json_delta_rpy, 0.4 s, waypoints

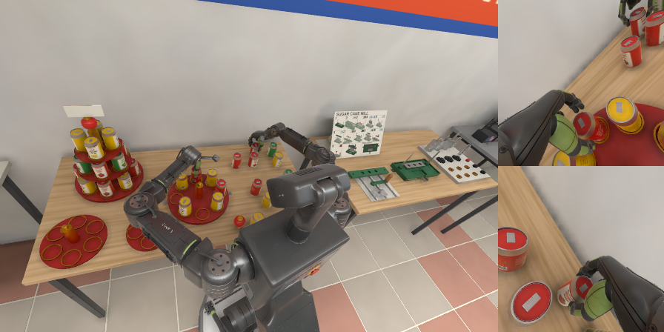R 668 -340 68, 0 0 -100, 97 26 0, 45, tips 15 15 124, 24 75 125, 6 75 125, -10 41 57, -22 41 52. L 603 54 100, -1 1 -100, -90 43 1, 64, tips 15 -7 125, 24 -86 126, 7 -86 125, -10 -41 64, -22 -39 59. Base. Camera -124 352 972, 53 -46 -71, -50 -85 17

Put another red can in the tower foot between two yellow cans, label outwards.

{"right": {"position": {"x": -8.4, "y": 13.8, "z": 70.6}, "grip": 0.32, "thumb": {"thumb_x": 0.5, "thumb_y": 6.5, "thumb_z": -0.7}, "index": {"index_x": -0.3, "index_y": -2.4, "index_z": -0.9}, "middle": {"middle_x": -0.1, "middle_y": -3.2, "middle_z": -0.7}, "ring": {"ring_x": -0.1, "ring_y": 0.1, "ring_z": -0.1}, "little": {"little_x": 1.1, "little_y": -1.7, "little_z": 1.4}}, "left": {"position": {"x": -6.5, "y": 37.9, "z": 40.9}, "rotation": {"roll": -0.1, "pitch": 0.0, "yaw": -0.5}, "grip": 0.67, "thumb": {"thumb_x": 0.1, "thumb_y": 0.4, "thumb_z": 0.0}, "index": {"index_x": 0.0, "index_y": -0.4, "index_z": -0.1}, "middle": {"middle_x": 0.0, "middle_y": -0.2, "middle_z": 0.0}, "ring": {"ring_x": 0.0, "ring_y": 1.0, "ring_z": 1.6}, "little": {"little_x": 0.1, "little_y": -0.1, "little_z": 0.4}}, "base": {"forward": 0.2, "left": 0.8, "turn_left": 0.0}}
